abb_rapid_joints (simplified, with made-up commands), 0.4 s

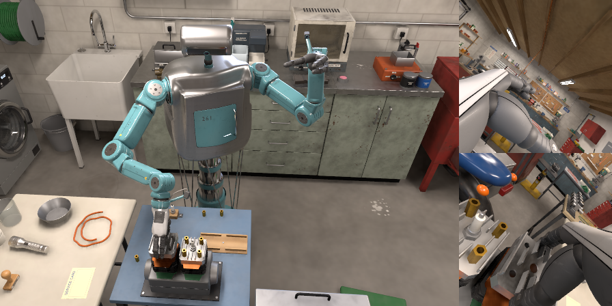R joints 50 46 -46 91 29 -80 60, 569 -354 984, 0 -1 -100, 89 -46 0, 89, tips 15 -2 124, 21 101 125, 4 102 125. L joints 75 22 -4 108 56 -69 85, 512 151 1552, 27 -96 5, -92 -28 -27, 96, tips 15 12 123, 21 -106 124, 4 -106 125. Torso joints 393. Base. Camera 1383 -418 2015, -73 28 -62, 36 93 0
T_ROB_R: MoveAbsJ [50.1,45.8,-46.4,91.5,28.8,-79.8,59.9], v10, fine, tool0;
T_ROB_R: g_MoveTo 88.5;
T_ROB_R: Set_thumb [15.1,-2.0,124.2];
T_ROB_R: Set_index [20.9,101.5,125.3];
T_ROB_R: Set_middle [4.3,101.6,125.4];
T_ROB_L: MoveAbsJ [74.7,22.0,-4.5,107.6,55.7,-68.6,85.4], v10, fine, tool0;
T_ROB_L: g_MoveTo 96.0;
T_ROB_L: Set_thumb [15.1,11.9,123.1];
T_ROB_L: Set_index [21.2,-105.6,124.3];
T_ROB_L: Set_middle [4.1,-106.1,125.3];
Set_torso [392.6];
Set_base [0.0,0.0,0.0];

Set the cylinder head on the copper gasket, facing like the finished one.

T_ROB_R: MoveAbsJ [48.6,45.2,-46.7,90.3,27.4,-77.7,60.4], v50, fine, tool0;
T_ROB_R: g_MoveTo 73.8;
T_ROB_R: Set_thumb [18.0,45.0,118.3];
T_ROB_R: Set_index [20.0,72.4,128.4];
T_ROB_R: Set_middle [4.3,83.6,125.3];
T_ROB_L: MoveAbsJ [74.7,22.0,-4.4,107.7,55.7,-68.6,85.5], v10, fine, tool0;
Set_base [-0.1,0.1,0.0];
